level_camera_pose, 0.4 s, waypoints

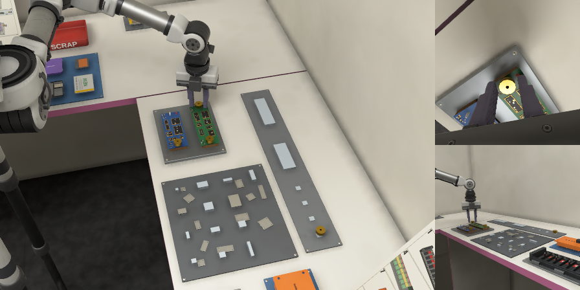R -59 981 1096, 0 100 0, 99 0 -15, 29. Base. Camera 1018, 0 73 69, 100 0 0
R485745524500600500599500485029 B500500500

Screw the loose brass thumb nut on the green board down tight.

R485745524500600500572501569029
